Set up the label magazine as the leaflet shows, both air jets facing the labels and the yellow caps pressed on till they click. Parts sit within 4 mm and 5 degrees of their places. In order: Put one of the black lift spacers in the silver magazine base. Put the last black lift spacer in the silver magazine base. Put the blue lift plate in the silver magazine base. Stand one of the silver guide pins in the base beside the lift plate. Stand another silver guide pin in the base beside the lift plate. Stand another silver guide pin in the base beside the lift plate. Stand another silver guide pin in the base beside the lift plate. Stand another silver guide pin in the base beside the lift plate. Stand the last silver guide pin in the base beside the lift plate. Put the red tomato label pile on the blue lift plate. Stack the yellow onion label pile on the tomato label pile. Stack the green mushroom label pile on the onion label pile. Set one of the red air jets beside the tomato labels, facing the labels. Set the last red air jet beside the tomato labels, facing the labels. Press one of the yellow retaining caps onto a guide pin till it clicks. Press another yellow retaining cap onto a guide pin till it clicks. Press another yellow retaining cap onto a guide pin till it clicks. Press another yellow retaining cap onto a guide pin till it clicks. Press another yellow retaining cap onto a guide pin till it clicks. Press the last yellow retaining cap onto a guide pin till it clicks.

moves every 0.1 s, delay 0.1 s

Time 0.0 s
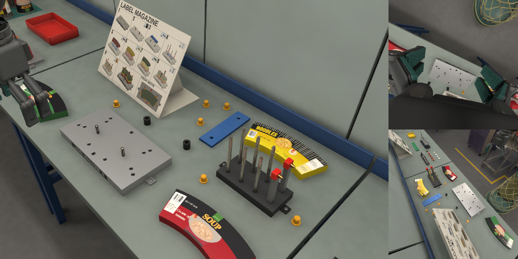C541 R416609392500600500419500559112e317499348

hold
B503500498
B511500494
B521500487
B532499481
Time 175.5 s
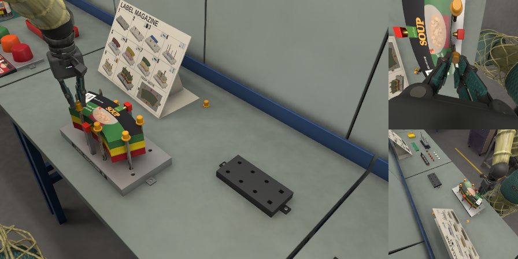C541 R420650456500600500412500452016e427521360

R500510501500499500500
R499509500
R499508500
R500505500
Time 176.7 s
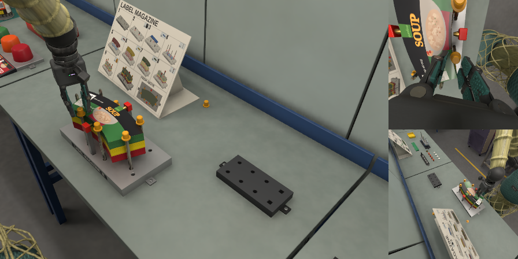C541 R420654456500600500413500451032e428522363

R512481507e503502489
R522485512501500500500e509507493
R534492517501500501500e514512500
R543498520501500501500e519515505
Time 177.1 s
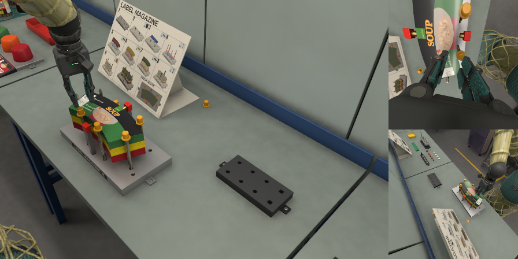C541 R425647458500600501413500451032e429522358

R548504521502500501500e522519508
R550508521e522520510
R550510519502500500500e522521511
R549510520502500500500e521522511
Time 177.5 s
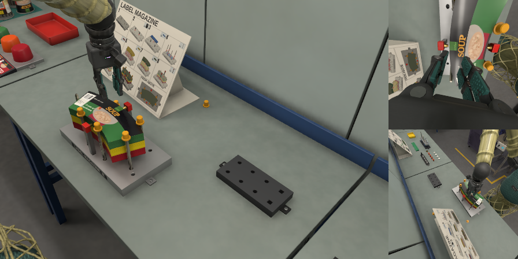C541 R448648468498600503413499451032e441533363

R550511520502500500500
R549513519502500500500
R548515520503500500500
R546517521e520526517
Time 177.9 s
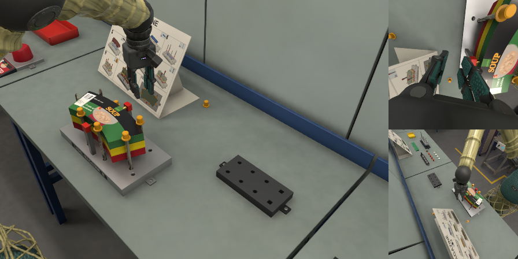C541 R469653476496600505413499451032e449543369

R546517523502500500500
R546518524502500500500
R545518526502500500500
R543518528503500500500
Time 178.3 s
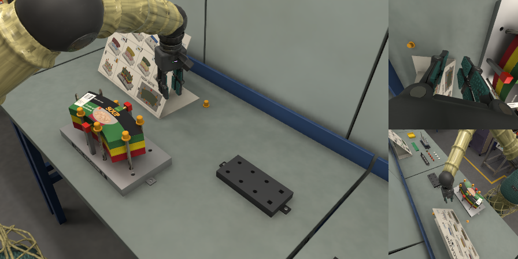C541 R487660484495600507413499451032e456553376

R541518530e514534528
R540518532502501500500
R538517534502501500500
R532517533502500500500
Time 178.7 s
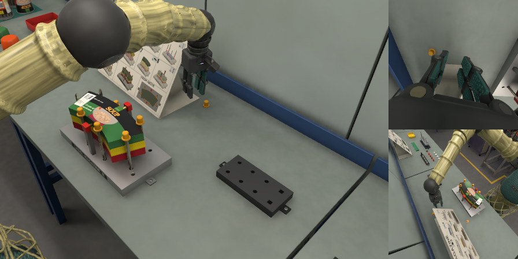C541 R506667496493599510412499452032e462568389

R523519526502500500500
R514521517
R506518509
R501514503
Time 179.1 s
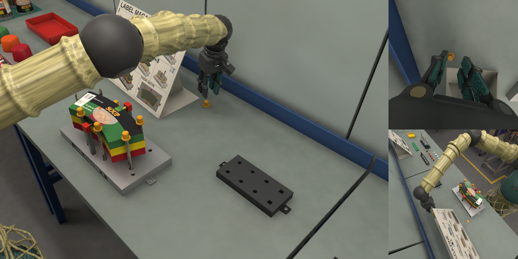C541 R517676507492599511412499452032e464581402

R499507501
hold
hold
R499506500
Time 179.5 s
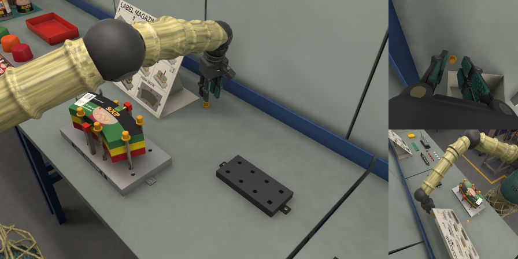C541 R517679508493599512412500452032e464583403

R499514500
R500521499e504512499
R500523499
R500518500
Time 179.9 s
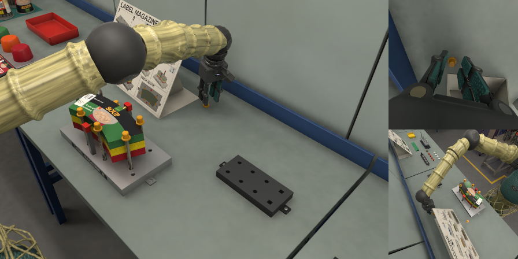C541 R517686507493599512412500452032e465587404

R499510501
R499505500
hold
hold
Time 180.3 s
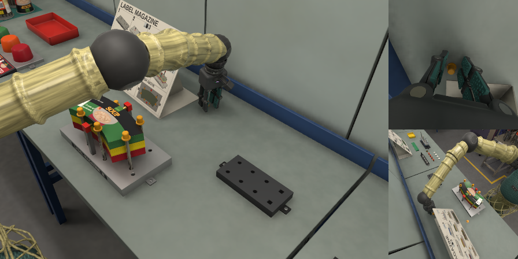C541 R517690508493599512412500452032e466588404

hold
R499499501500500500475
hold
hold
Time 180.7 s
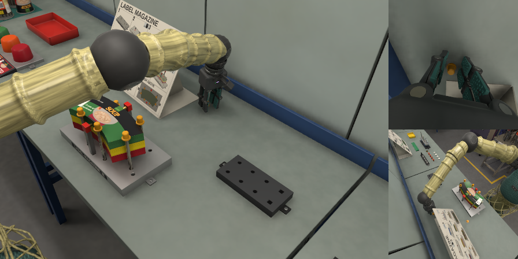C541 R517690508493599512412500452032e466588404

hold
hold
hold
hold
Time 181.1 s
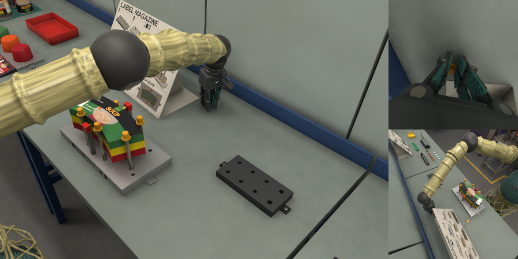C541 R517690508493599512412500452015e466588404

hold
R500498499
R499490498
R496482494
R489478484
R481477474
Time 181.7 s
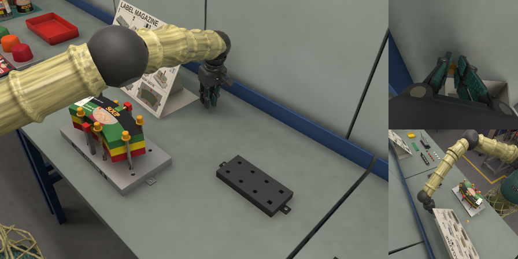C541 R515684504493599512412500452015e465582400

R473475468500500500500e498467461
R466474467
R460474470
R457473475
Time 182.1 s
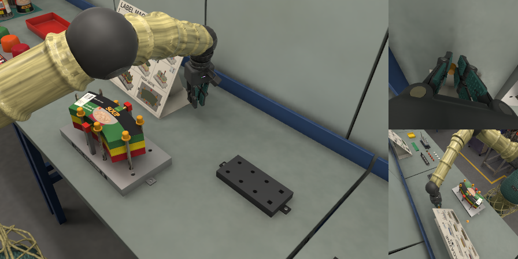C541 R501674491494599513412501452015e463567383

R454473480e487468473
R453473484e486471477
R452474488e484471482
R450474491e482471485
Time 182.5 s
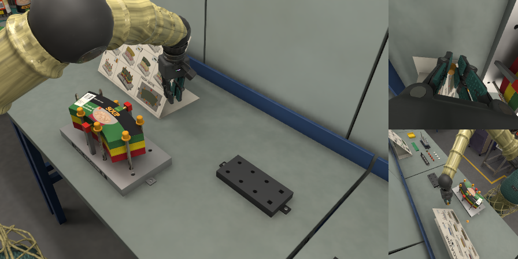C541 R481662484494599513412501452015e456552373

R450474493e482473488
R450474495e481474490
R450473496e480475492
R450474496e480476492
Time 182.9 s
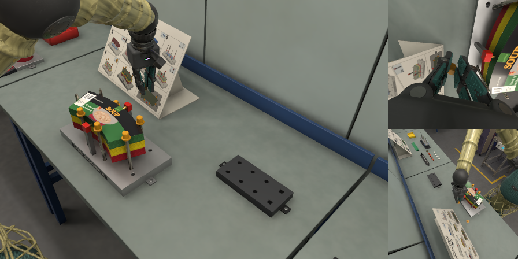C541 R463653481494599513412501452015e450543369

R450474495e480477492
R451475493e480478491
R458481492e483482492
R466490493e487487495
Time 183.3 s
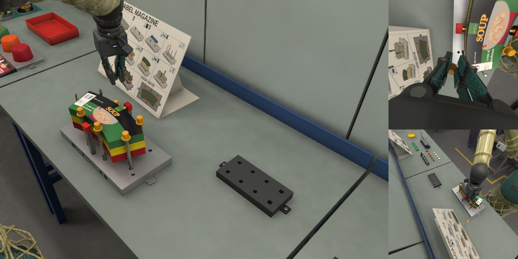C541 R440641478494599513412501452015e438531364

R475505494e494494500
R483517496e499500505
R492519498e502503507
R498515499e503503506
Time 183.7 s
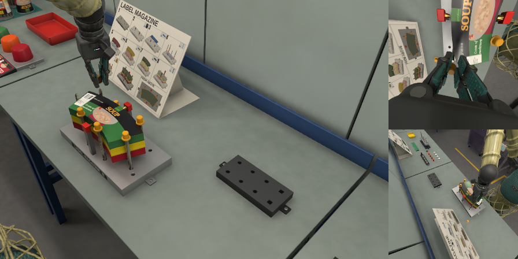C541 R432645476493599513412500452015e437529365

R499508500e502502504
Re501501502
hold
hold
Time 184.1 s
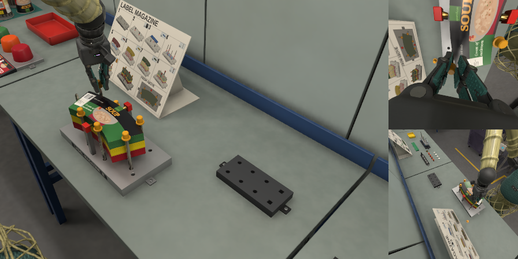C541 R432648476493599513412500452015e437530366

R500500500
hold
R500501500
R500504500
R500508500
R500510500
R500510500
